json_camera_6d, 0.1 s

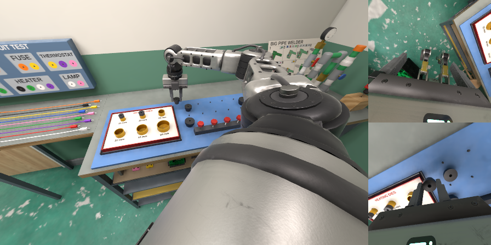R -39 -123 634, 1 69 72, 100 -1 0, 32. L -338 108 114, 0 70 72, 60 -58 56, 110. Base. Head -53 46. Camera 1215, 0 -70 -72
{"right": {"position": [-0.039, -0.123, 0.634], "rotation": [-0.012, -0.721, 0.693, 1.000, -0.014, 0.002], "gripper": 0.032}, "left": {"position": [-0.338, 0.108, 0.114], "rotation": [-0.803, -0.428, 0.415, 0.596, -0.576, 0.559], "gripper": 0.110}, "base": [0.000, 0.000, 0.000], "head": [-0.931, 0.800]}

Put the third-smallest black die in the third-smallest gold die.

{"right": {"position": [-0.074, -0.105, 0.615], "rotation": [-0.014, -0.721, 0.693, 1.000, -0.013, 0.006], "gripper": 0.022}, "left": {"position": [-0.338, 0.108, 0.114], "rotation": [-0.803, -0.428, 0.415, 0.596, -0.576, 0.559], "gripper": 0.110}, "base": [0.000, 0.000, 0.000], "head": [-0.929, 0.800]}
